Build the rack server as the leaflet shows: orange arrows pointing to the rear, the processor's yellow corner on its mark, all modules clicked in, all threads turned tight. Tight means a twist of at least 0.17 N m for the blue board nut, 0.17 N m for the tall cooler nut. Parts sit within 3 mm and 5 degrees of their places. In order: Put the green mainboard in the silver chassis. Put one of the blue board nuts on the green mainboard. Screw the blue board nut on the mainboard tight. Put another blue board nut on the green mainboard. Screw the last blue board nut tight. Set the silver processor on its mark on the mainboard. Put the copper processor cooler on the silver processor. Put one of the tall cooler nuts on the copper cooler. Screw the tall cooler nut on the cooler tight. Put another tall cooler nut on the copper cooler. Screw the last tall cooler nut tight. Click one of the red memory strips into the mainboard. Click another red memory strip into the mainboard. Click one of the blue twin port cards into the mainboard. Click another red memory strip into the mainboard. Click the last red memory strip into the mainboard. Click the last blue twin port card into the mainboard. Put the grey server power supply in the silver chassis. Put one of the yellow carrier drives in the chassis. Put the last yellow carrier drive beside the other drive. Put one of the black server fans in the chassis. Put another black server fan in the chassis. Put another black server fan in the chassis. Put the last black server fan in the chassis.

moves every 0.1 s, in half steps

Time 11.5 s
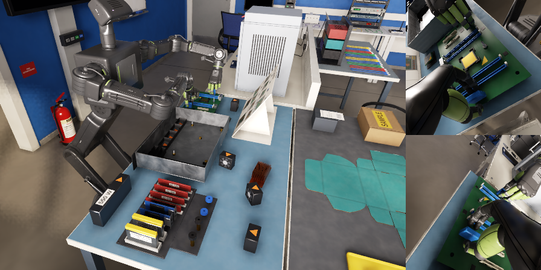C534 R485677592501600502529498596026t515526624i524567625m506567625r490540567l479539560e460632494 L522677639506598517529482594024t515473624i524434625m507434625r490460566l479461560e459615673

Rt500503500i500496500m500496500 Lt500496500i500505500m500505500
Rt500503500i500496500m500496500 Lt500496500i500505500m500505500
Ri500496500m500496500 Lt500496500i500506500m500506500
Rt500503500i500496500m500496500 Lt500496500i500501500m500501500
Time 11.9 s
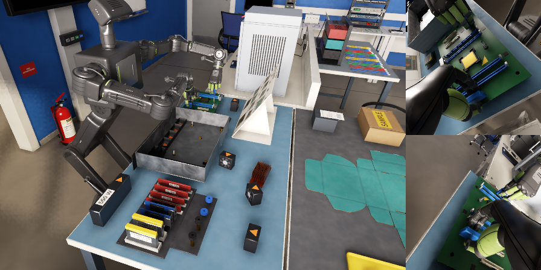C534 R485677592501600502529498596018t515529624i524563625m506563625r490540567l479539560e460632494 L522677639506598517529483594014t515468624i524439626m507439626r490460566l479461560e459615673

Rt500503500i500496500m500496500 Lt500496500
Rt500503500i500496500m500495500 Lt500496500
Rt500503500i500496500m500495500 Lt500495500
Rt500503500i500495500m501500500 Lt500492497i499506498m499506498r500499499
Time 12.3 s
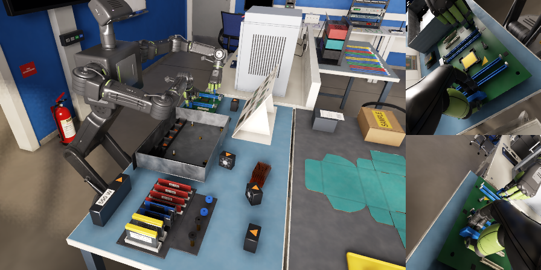C534 R485677592501600502529498596011t515532624i524558625m506558626r490540567l479539560e460632494 L522677639506598517529482594011t515464625i524438626m507438626r490460566l479461560e459615673

Rt500504500i500497500 Lt502480492i498513496m499512495r500500497l500499498
Rt500508498i499497499m500495498r500500499 Lt504470484i497519492m499518491l501500497
Rt502520492i497490495m499488495r500500497l501500498 Lt504469484r500500497l501500497
Rt504531485i496484492m498483491 Lt504469484i496518493m498517492r500500497l501499497
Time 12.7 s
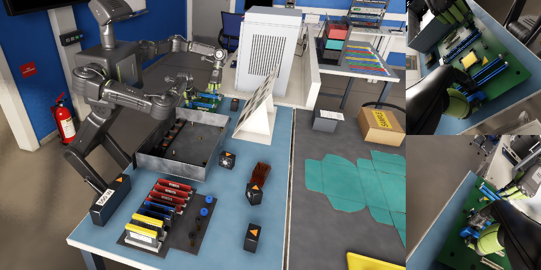C534 R485677592501600502529498596007t515535624i524557625m506557625r490540566l479539559e460632494 L522677639506598516529483594006t516463624i525441625m509441625r490460563l479461557e459615673

Rt504531484i497483492r500500497l501500497 Lm497516492r500500497l501499497
Rt504531485m500484492r500500497l501500497 Lr500500497
Rm503484492r500500497 Lr500499497l500500498
Ri496484493r500500497l500500498
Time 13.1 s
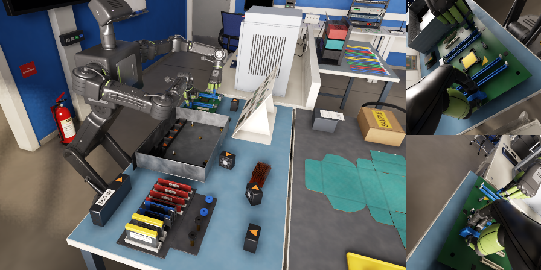C534 R485677592501600502529498596006t516535623i525556625m505556625r490540562l479539556e460632494 L522677639505599516529483594006t516463624i523441625m508441625r490460560l479460554e459615673

Rr500500497l500500498 Lr500499497l500500498
hold
Rt504532485m504484491r500501497l500501498
Lr500499499l500499499
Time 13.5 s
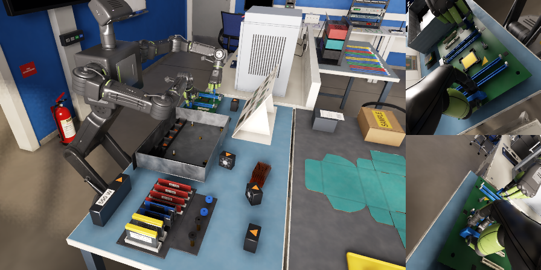C534 R485677592501600502529498596006t515535623i525556625m502556625r490540559l479539553e460632494 L522677639506599516529483594006t516463624i523441625m509441625r490459557l479460552e459615673

hold
Ri495483493r500501499l500501499
Lr499499499l500499499
R497494499499500498500 L497492499499500498500
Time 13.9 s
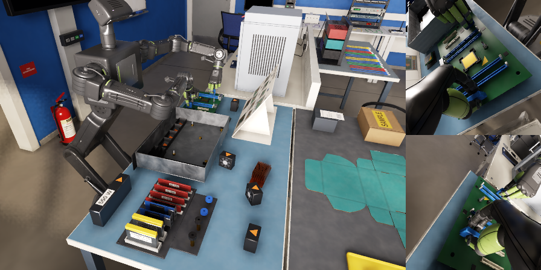C534 R485677592501600502529498596006t515535623i523556625m505556625r490541557l478541552e460632494 L522677639506599516529483594006t516463624i523441625m509441625r490458556l478459551e459615673

R497490499497500497500t503531485m500484492r499501499l500501499 L497488499499500496500
R496482499496500495500 L497482499498500494500
R496476499496500495500 L496476499496500495500
R496464499496500495500m505482490r500502499 L496464499496500495500
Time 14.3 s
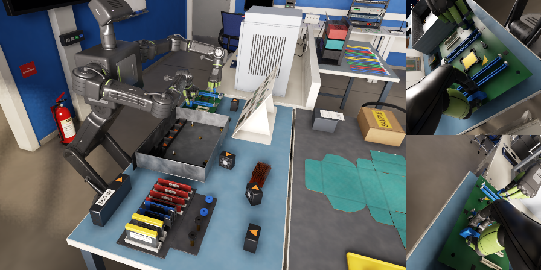C534 R485674592504600499529499596006t513535623i521556625m500556625r490542556l478542551e461630495 L522674639508599514529484594006t516463624i523441625m509441625r490458556l478458551e458614674

R496454499e510460505 L496454499
R497444499e511444503 L497446499499500498500
R497442497499500498500m501483491e511434501 L497442499
R498444492e507434496 L498446492
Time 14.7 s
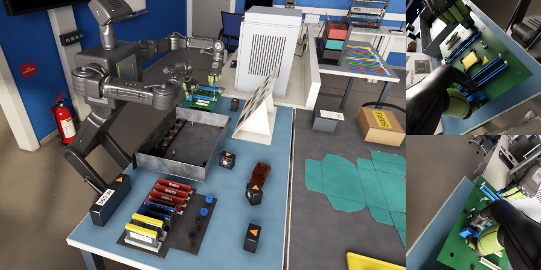C534 R485663592506600499528500596006t514535624i522556625m506556625r490543556l478542551e463619494 L522664639510599513529485595006t516463624i523441625m509441625r490458556l478458551e456613675

R497454482t503531485m499485492e503452489 L497454484
R495466464t503532485m496487493 L497464463
R494480441 L494480441
R493488418m499485492 L493488418
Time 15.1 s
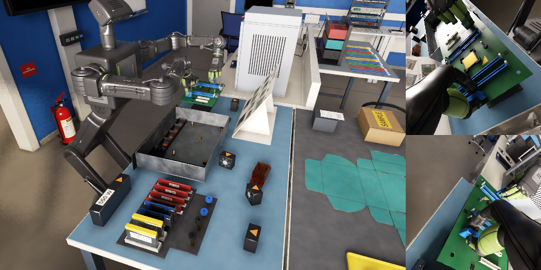C534 R484657585506600499529500596006t514535624i522556625m508556625r490543556l478542551e463613487 L521657631510599513528485595006t516463624i523441625m509441625r490458556l478458551e459612674

R493494404 L493492404
R491498398498500501500 L491496398
R491498398 L491498398e536500474
R491498398 L491496398m496517491r500499500
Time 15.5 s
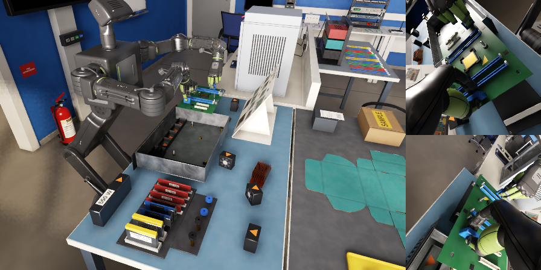C534 R484656563506600498529500596006t514535624i522555625m509556625r490543556l478542551e456614467 L520657610510599513529485595006t516463624i523441625m509441625r490458556l478458551e466613669

R491498398498500501500 L492496400
R491498398 L491496398
R491496398 L492496400i498517493m503515493
R491496398 L494496399
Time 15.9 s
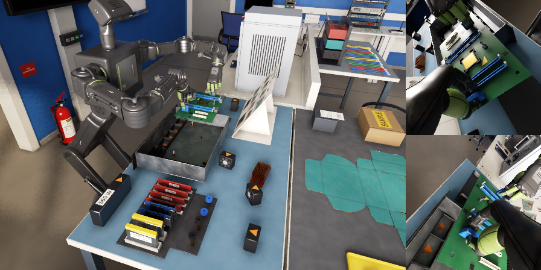C534 R482656541506600498529500596006t514535624i522555625m509556625r490543556l478542551e444616450 L519657587509599513529485595006t514463624i523442625m502442625r490457556l478458551e476614659

R491498398 L494496399e547500441
R491498398 L493496397m499516492e548494433
R491496398497500499500t505532485i498484493 L491496398e545494429
R491496398 L492496400
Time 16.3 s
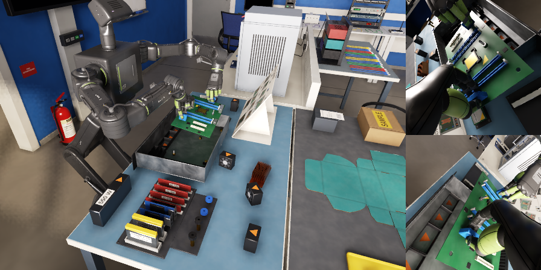C534 R481657519507600498529500596006t514535624i522555625m509556625r490543556l478542551e429618436 L518657565509599513529485595006t515463624i525442625m504442625r490457556l478458551e486614645

R491496398 L492496402
R493498410m496484491 L493496412
R494498427 L496498428501500497500
R495500451e468494485 L498500453
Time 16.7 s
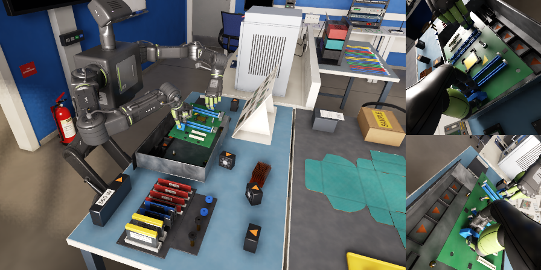C534 R480657499507600498529500596006t513535624i521556625m501556625r490543556l478542551e416618429 L516656545510599513529485595006t515463624i525442625m503442625r490457556l478458551e493614630

R496504474 L497504476
R499512490m505485492 L498514494
R499524498 L499526503t503469485
R499534503 L499534504
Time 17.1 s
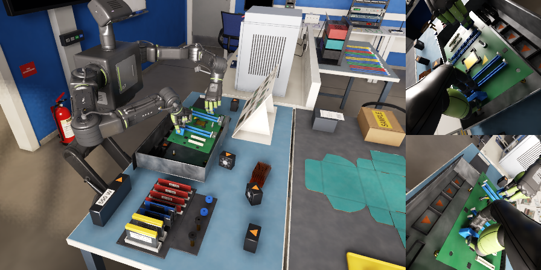C534 R480660496507600498529500596006t514534624i521555625m509556625r490543556l478542551e413619428 L516660541510599513529485595006t515463624i525442625m503442625r490457556l478458551e494615626

R496540501 L499540504
R498540501 L499542504
R498538501 L499538504
R497528503 L501528504e498510501
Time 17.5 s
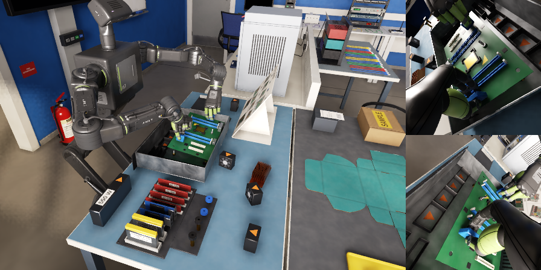C534 R480669495507600498529500596006t514534624i521555625m509556625r490543556l478542551e413623428 L516669541510599513529485595006t515463624i525442625m503442625r490457556l478458551e493620627

R497516503 L499518504e499506498
R496508501 L499506504e500502500
Ri499485493m496484491 L499500504
Lt502469484i496517492
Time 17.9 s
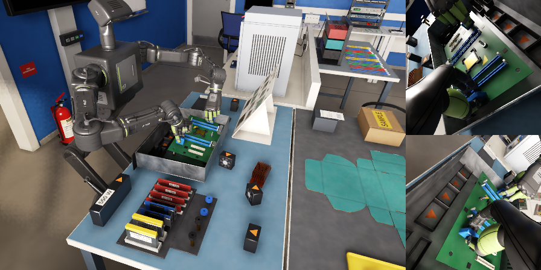C534 R480672495507600497529500596006t514534624i522555625m508556625r490543556l478542551e412624428 L516672541510599513529485595006t515463624i525442625m503442625r490457556l478458551e493621627

hold
Rm500485492
R499496503497500499500 L500498506499500498500
R497498503495502497500 L500500506497500497500
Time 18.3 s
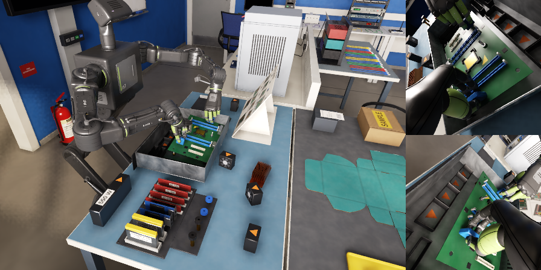C534 R480672495507600497529501596006t514534624i523555625m502555625r490543556l478542551e413624428 L516672541510599513529485595006t514463624i524442625m503442625r490457556l478458551e493621627

R495498504492502494500 L500500506494500494500
R495500504491502490500m504486493 L498502507493502490500
R495502506491502490500 L498504507493502490500t502469485i496518493m503517491
R495504506491500492500 L498506507493500492500
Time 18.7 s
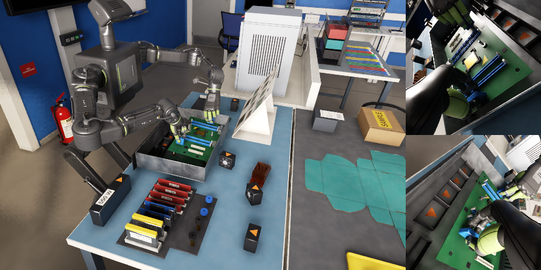C534 R480673496512599492530504595006t515535624i523555625m505556625r490543556l478542551e412623428 L516673541516599507529488595006t514463624i524442625m505442625r490457556l478458551e492622630

R495504504494500495500 L499506504494500494500
R496506501t503532484m500485491 L499506504m495513493
R498508501 L499508504
R498508501497500499500 L499508504
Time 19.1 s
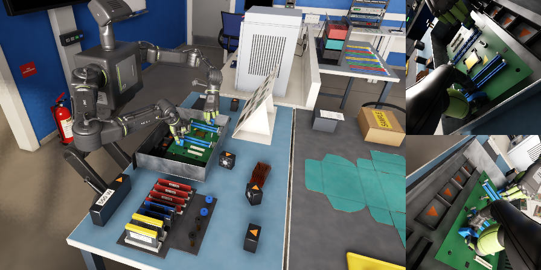C534 R480674496514598490530505595006t516534624i523555625m510555624r490543556l478542551e412624428 L516675542518598505529490595006t514463624i522442625m508442625r490457556l478458551e491624632

R496510501 L499508504
R496512499 L501506504t504469484m499515492
R496512501 L501506504
R496506501 L499504504
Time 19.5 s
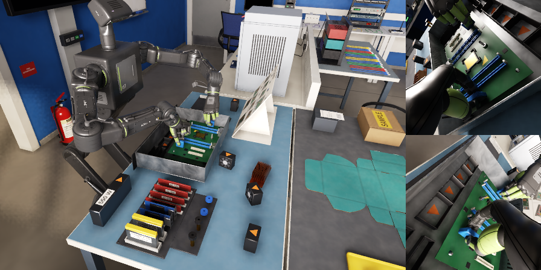C534 R480677496515598489530506595006t515535624i523556625m509556624r490543556l478542551e412625428 L516678542518598504529491595006t514463624i522442625m509442625r490457556l478458551e491625632

R496504501 L499504504
R496506501 L499504504
Ri497485494m496484492 L501504504
R498502501 L501504504
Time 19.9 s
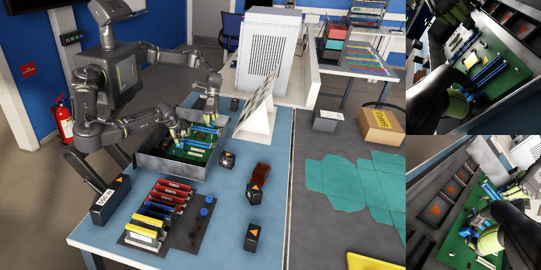C534 R479678496515598489530506595006t515535624i523556625m507556624r490543556l478542551e412626428 L516678542518598504529491595006t514463624i522442625m509442624r490457556l478458551e491625632

hold
R500500500t505532485i498485493m504487494
hold
hold
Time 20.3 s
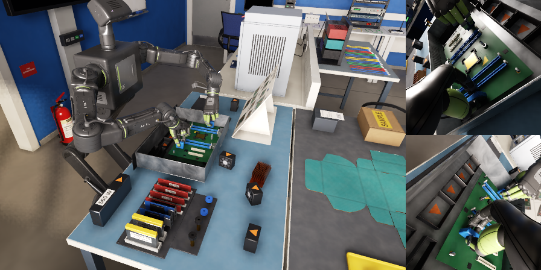C534 R480678496515598489530506595006t515535624i523556625m506556625r490543556l478542551e412626428 L516679542518598504529491595006t514463624i522442625m509442624r490457556l478458551e491626632

R498500501501500502500t503529487i498486494 L501502504503500501500t504471487i498516494m496513494
R498502501506500505500t501514495i499494497m499494497 L501504504505500503500t501486496i500507498m498506498
R498500501507500508500t499500500i499500500m499500500 L504502505508500506500t500501500i500499500m501500500
R500500500508500512500t499498500i499503500m499503500 L504500505509500510500t500502500i500497500m502498500
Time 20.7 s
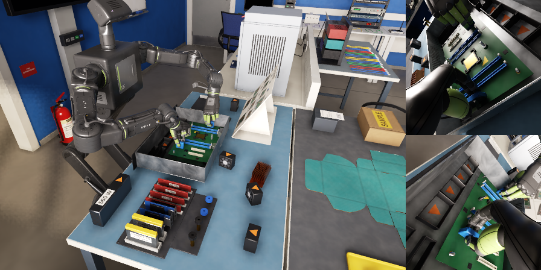C534 R480678496512599492530504595008t515534624i524557625m506557625r490543556l478542551e412626429 L516678542516599507529489595008t515464624i523441626m508441625r490457556l478458551e491625630

R502498499510498513500t499495500i500504500m499504500 L504500505510498512500t500504500i499496500m502496500
R502494499512498511500t500493500i500508500m499508500r500499502l500499501 L503494503510498513500t500508500i500493500m500493500r500501502l500501501
R501484502509500510500i500509500m500509500r500498506l500499503e507494502 L501484504510500512500i500493499m499493500r500502506l501502505
R499476503507500508500t500497500i500505500m500505500r500498504e509488501 L499476503506502506500t500504500i501496499m497496500r500501504l500502504
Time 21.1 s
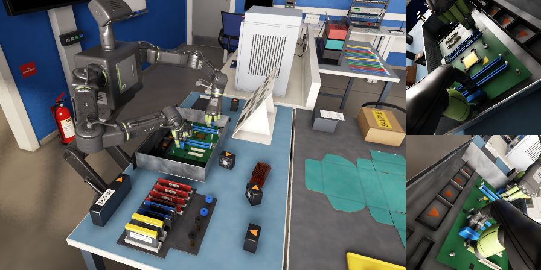C534 R480677496503600500529499596022t515528624i523564625m505564625r490542558l478541552e413626429 L517677542506599514529485594021t515470624i523434626m509434625r490458558l478459552e493624625

R498470501r500498507l501498506 L498470501503500503500t500502500i501500500m498499500r500503504l501501506
R498470501t500501500m501499500l501500503 L498470501m498501500r500502504
R499474503r500499505l500500503 L499474503l501500504
R499482503r500500502l500500502 L499482503
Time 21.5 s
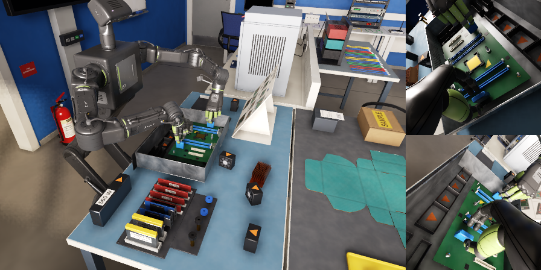C534 R480672496501600501529498596023t515527624i523566625m506566625r490540565l478540557e414624429 L517672542505599516530484594023t515472624i524434626m506434625r490461564l479461558e494621625

Rl500500502 Lr500500502
L498496501r500499501
Rl501500501 Lr500499501
Lr500499501
hold
Rl500499501
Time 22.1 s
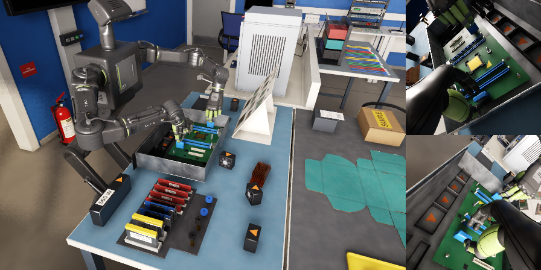C534 R480671496501600501529499596023t515528624i523566625m507566625r490540566l479539560e414623429 L517671542505599516530484594023t515472624i524434626m506434625r490460566l479460559e494621625

R499498503
L499498503
R499498503
R499498503
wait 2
R503494491500506500500t500494500i500506500m500507500 L497486505e502490499
R509490476500514500500 L497472509500498500500e500478508
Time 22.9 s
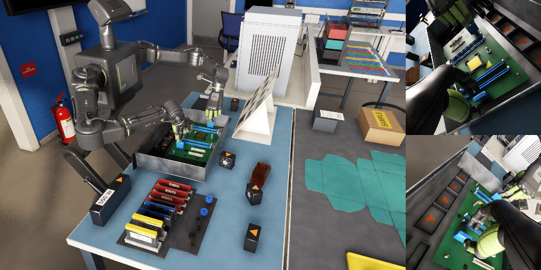C534 R481671496501600501531499595025t515527624i523567625m507567625r490540566l479539560e414623429 L517670543505599516530484594023t515472624i524434626m506434625r490460566l479460559e494620625

R517486455500526500500 L495460525500490500500e494478529
R522484437500538500500 L493452544498480501500
R528480422500546500500 L490454568496470501500
R534478414500550500500 L488460588494462500500
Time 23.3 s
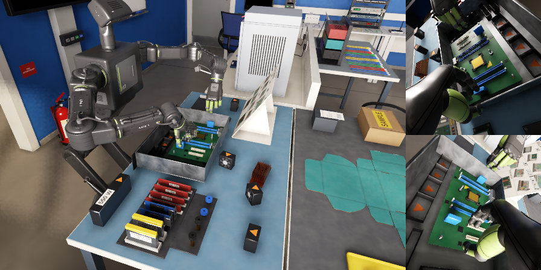C534 R486668482501600501555498584035t515522624i523572625m507573625r490540566l479539560e408621426 L516661551503599515516485598023t515472624i524434626m506434625r490460566l479460559e491615636

R535482411498552501500e479480492 L485468601494456500500
R535482411497552499500 L485470605494454502500
R535482410499552498500 L485472605494454502500
R534486408500554500500 L484474603494454500500
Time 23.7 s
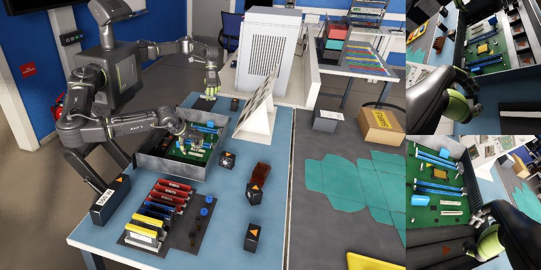C534 R494664463501600501583498556035t515522624i523572625m507573625r490540566l479539560e403618425 L513654574498600510483490598023t515472624i524434626m506434625r490460566l479460559e476613659

R536488407498554501500 L484472603496454499500
R535494411498552501500 L485472601496456499500
R533506412497550499500 L486472603495456497500
R534518414497550499500 L484472603495454497500
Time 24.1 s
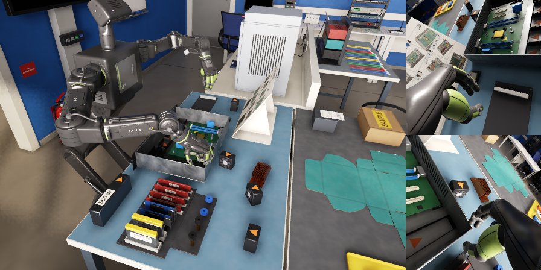C534 R502663443501600500598499520035t515522624i523572625m507573625r490540566l479539560e404617425 L510649596498600504450495587023t515472624i524434626m506434625r490460566l479460559e456610676

R533530416500548500500 L482472602497454497500
R532540421500546500500e526506509 L483472600497456497500
R528544428497542499500 L485474593497460497500
R525538438497536499500 L488476583497464497500e422502520
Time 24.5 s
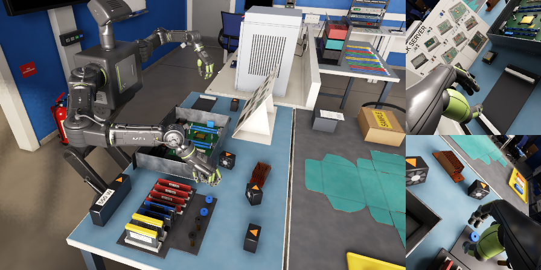C534 R509671425501600500599499485035t515522624i523572625m507573625r490540566l479539560e409619426 L506643618499600500424499565023t515472624i524434626m506434625r490460566l479460559e434608684

R515530455498526501500 L490482562499472498500
R509518474498516501500 L493488538499482498500
R503508491 L497494516
R499502498
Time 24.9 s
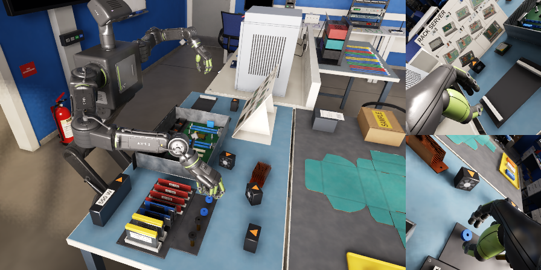C534 R512676418500600499596499472035t515522624i523572625m507573625r490540566l479539560e413621428 L505641627501600499415501553023t515472624i524434626m506434625r490460566l479460559e425609685

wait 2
R498496501
hold
R499496498
R499496498 L497498499
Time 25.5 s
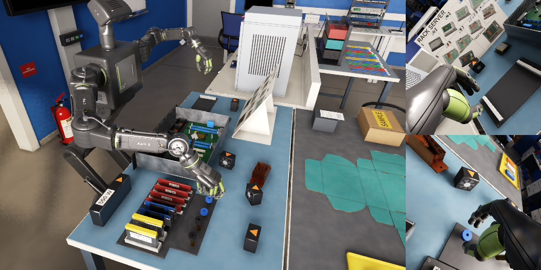C534 R512676418500600499596499472035t515522624i523572625m507573625r490540566l479539560e413621428 L505641627501600499416501554023t515472624i524434626m506434625r490460566l479460559e425609685

hold
hold
hold
R498502501
R497506499
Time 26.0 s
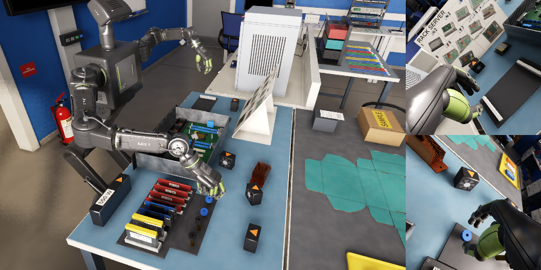C534 R512676418501600499596499472035t515522624i523572625m507573625r490540566l479539560e413621428 L505641627501600499416501554023t515472624i524434626m506434625r490460566l479460559e425609685

R497512499
R497516499
R497520497499502498500
R497520497
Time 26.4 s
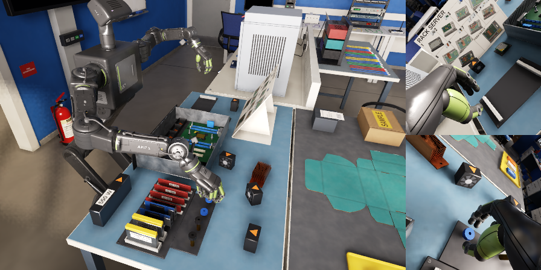C534 R512680417501600499596499471035t515522624i523572625m507573625r490540566l479539560e413622428 L505641627501600499416501554023t515472624i524434626m506434625r490460566l479460559e425609685

R497514499
R500506500
hold
R497500499
hold
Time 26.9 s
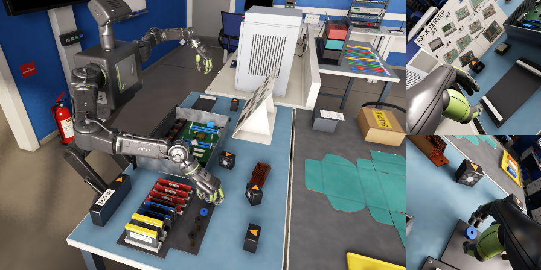C534 R512682417501600499596499471035t515522624i523572625m507573625r490540566l479539560e413623428 L505641627501600499416501554023t515472624i524434626m506434625r490460566l479460559e425609685

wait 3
R498498501
hold
hold
Rt500504500i500496500m500495500
hold
Ri500496500m500495500
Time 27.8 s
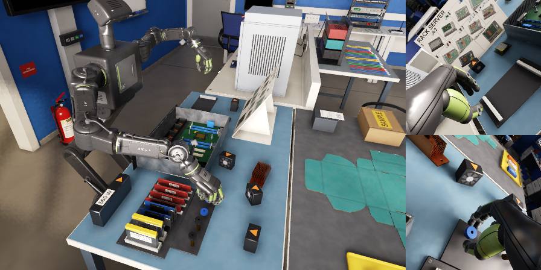C534 R512682417501600499596499471028t515525624i523569625m507568625r490540566l479539560e413623428 L505641627501600499416501554023t515472624i524434626m506434625r490460566l479460559e425609685

Rt500503500i500496500m500495500
Rt500503500i500496500m500495500
Ri500496500m500495500
Rt500503500i500496500m500495500
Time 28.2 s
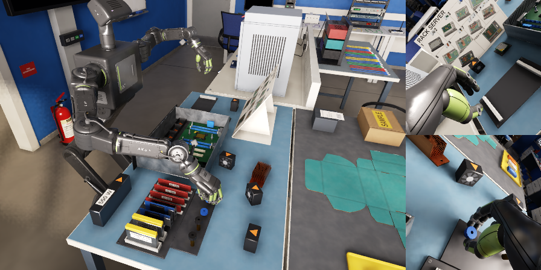C534 R512682417501600499596499471021t515528624i523564625m507563625r490540566l479539560e413623428 L505641627501600499416501554023t515472624i524434626m506434625r490460566l479460559e425609685

Rt500503500i500496500m500495500
Rt500499500i500496500m499500500
Rt500503500i500499500m499498499l500500499
Rt501510498i499497499m499495498r500500498l500501498
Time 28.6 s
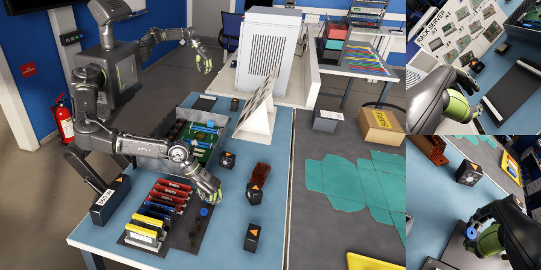C534 R512682417501600499596498471019t515528624i524562626m506562625r490540566l478539560e413623428 L505641627501600499416501554023t515472624i524434626m506434625r490460566l479460559e425609685

Rt502516496i499495498m500493497r500500497l501500497
Rt501511497i499495498m500494498l501501497
Rt501512497i499493498m500493498r500500497
Rr500500497l501500498
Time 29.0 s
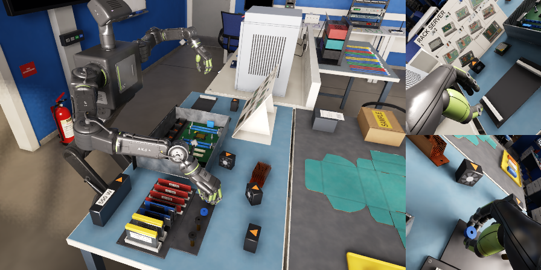C534 R512682417501600499596499471017t515530624i523563625m506561625r490540562l479540556e413623428 L505641627501600499416501554023t515472624i524434626m506434625r490460566l479460559e425609685

Rt500512497l500500498
Ri499493498m500493497r500500497l500500498
R498496501t500513496l500500498
R496490501r500501497l500501498
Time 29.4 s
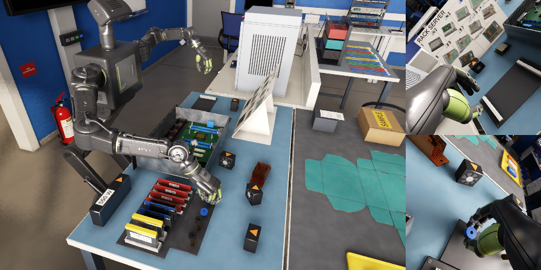C534 R512682417501600499596499471016t515530624i523562625m506560626r490540559l479540554e413623428 L505641627501600499416501554023t515472624i524434626m506434625r490460566l479460559e425609685

R497480503t500514496i499492498l500501498
R497468511502498499500m500492497l500501498
R494454527502494499500t501516495i499491497m500491496r499501499
R490442547500492500500l500501499
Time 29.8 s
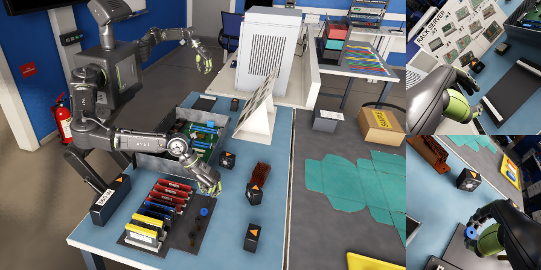C534 R511675421501600499596498473016t515530624i524562625m507560626r490541557l478541552e412621428 L505641627501600499416501554023t515472624i524434626m506434625r490460566l479460559e425609685

R489436564500490500500m499491496r500501499
R488438577500488500500r500501499e492474494 L498498501
R487444586500486500500e494472495
R486456595500484500500e502484499
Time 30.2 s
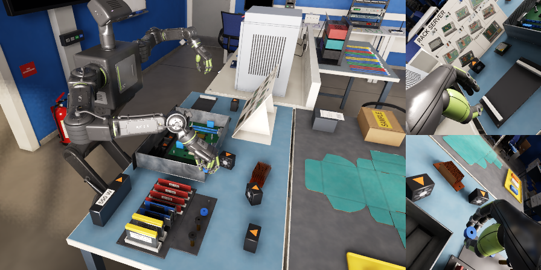C534 R509662438502600499598498483016t515530624i524562625m506560625r490542556l478542551e409616426 L505641627501600499416501554023t515472624i524434626m506434625r490460566l479460559e425609685

R483472600501484502500e507496502
R482488604503484501500e509500503
R483498606502484499500e519500507
R483502608500482500500
